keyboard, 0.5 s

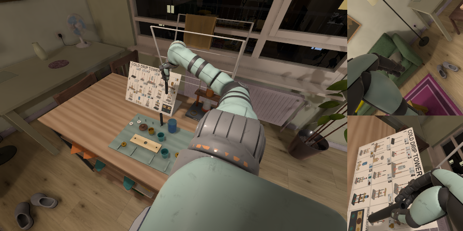R -39 415 674, -1 100 0, -45 0 89, 9, tips 13 28 104, 20 49 105, 5 50 105. L -561 171 -152, 0 100 0, 89 0 -45, 81, tips 13 10 103, 18 -89 104, 3 -90 105. Base. Head -63 46. Camera 698, 0 72 69, 100 0 0

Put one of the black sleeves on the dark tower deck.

R> d92 r65 w33 e4 x9
